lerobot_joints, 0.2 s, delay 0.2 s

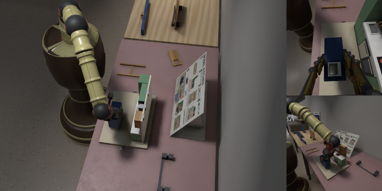R joints 71 49 14 64 16 82 23, 302 -555 103, 11 54 -83, 98 -19 0, 53. Torso joints 219. Base. Camera 476 -1524 1511, -1 61 -79, 100 -2 -2
{"j1.pos": 71.2, "j2.pos": 49.2, "j3.pos": 14.3, "j4.pos": 64.2, "j5.pos": 16.4, "j6.pos": 82.2, "j7.pos": 23.0, "grip.pos": 40, "t1.pos": 219.0, "forward.pos": 0.0, "left.pos": 0.0, "turn_left.pos": 0.0}

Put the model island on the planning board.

{"j1.pos": 71.1, "j2.pos": 50.0, "j3.pos": 14.6, "j4.pos": 63.9, "j5.pos": 16.4, "j6.pos": 81.5, "j7.pos": 22.9, "grip.pos": 34, "t1.pos": 219.0, "forward.pos": 0.0, "left.pos": 0.0, "turn_left.pos": 0.0}
